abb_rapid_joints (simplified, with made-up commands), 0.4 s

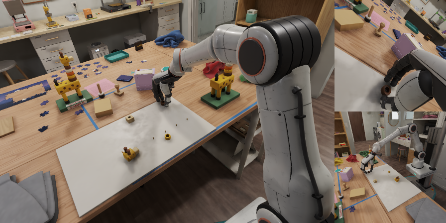R joints 9 22 97 14 28 -36, 740 -59 30, 4 1 -100, 100 6 4, 37, tips 21 38 176, 34 96 179, 9 95 178, -14 57 94, -30 56 84. Torso joints 286. Base. Camera 36 286 586, 69 -36 -63, -50 -86 -7
MoveAbsJ [9.4,21.7,97.2,13.6,27.7,-35.9], v10, fine, tool0;
g_MoveTo 36.6;
Set_thumb [21.4,37.7,176.2];
Set_index [33.7,95.9,178.5];
Set_middle [8.9,95.3,177.7];
Set_ring [-14.1,57.3,93.7];
Set_little [-30.1,55.6,84.4];
Set_torso [286.4];
Set_base [0.0,0.0,0.0];

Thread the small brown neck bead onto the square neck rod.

MoveAbsJ [9.4,21.8,97.5,13.9,27.2,-36.0], v10, fine, tool0;
g_MoveTo 25.4;
Set_thumb [21.4,41.7,176.2];
Set_index [33.8,87.5,177.8];
Set_middle [8.9,88.0,177.7];
Set_little [-30.4,55.4,84.7];
Set_base [0.1,0.0,0.0];
